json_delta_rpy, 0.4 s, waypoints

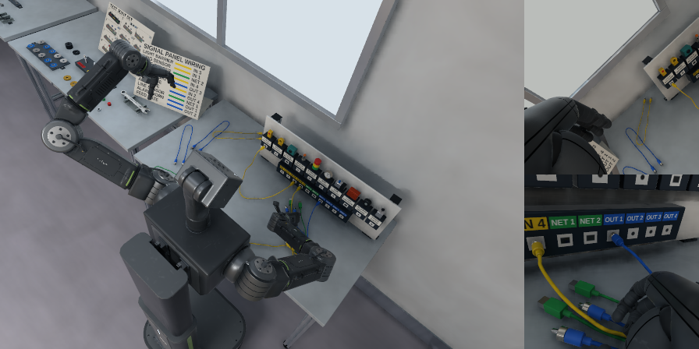R 557 -50 26, 40 43 -81, 74 -67 0, 15, tips 14 20 90, 14 58 91, 5 37 63, -8 33 56, -18 33 50. L 289 445 587, 0 0 -100, -100 0 0, 81, tips 13 10 103, 18 -89 104, 3 -90 105, -11 -90 102, -24 -88 86. Base. Camera -249 -359 1390, 52 32 -79, 66 -74 13

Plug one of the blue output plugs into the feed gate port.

{"right": {"position": {"x": 16.8, "y": 25.6, "z": -8.0}, "rotation": {"roll": -1.2, "pitch": -2.0, "yaw": 6.9}, "thumb": {"thumb_x": 0.2, "thumb_y": 0.0, "thumb_z": 0.5}, "index": {"index_x": 0.1, "index_y": -0.2, "index_z": 0.5}, "middle": {"middle_x": 0.0, "middle_y": 0.0, "middle_z": -0.1}, "ring": {"ring_x": 0.0, "ring_y": 0.0, "ring_z": -0.1}, "little": {"little_x": 0.5, "little_y": 0.0, "little_z": -0.4}}, "left": {"position": {"x": 0.1, "y": 0.0, "z": 0.0}}, "base": {"forward": -0.1, "left": -0.1, "turn_left": 0.0}}
